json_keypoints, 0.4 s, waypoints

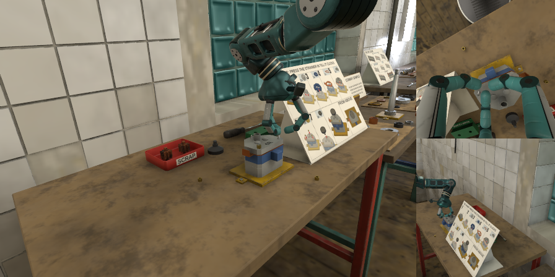R 519 -144 117, -10 2 -99, 75 65 -7, 14, tips 0 -17 135, 12 7 134, -13 8 134. Base. Camera 100 351 346, 79 -51 -34, -56 -82 -8
{"arm": {"points": [531.1, -146.2, 236.7, 505.6, -155.6, 118.6, 531.4, -133.1, 116.2], "thumb": [0.0, -17.0, 134.7], "index": [12.5, 7.2, 134.2], "middle": [-13.0, 7.5, 133.8]}, "base": [0.0, 0.0, 0.000]}

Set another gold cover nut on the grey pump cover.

{"arm": {"points": [444.9, -189.9, 205.8, 432.6, -206.8, 85.8, 458.2, -173.1, 85.9], "thumb": [0.0, -19.1, 135.9], "index": [17.0, 9.5, 136.4], "middle": [-16.3, 9.7, 136.0]}, "base": [0.1, 0.0, 0.000]}
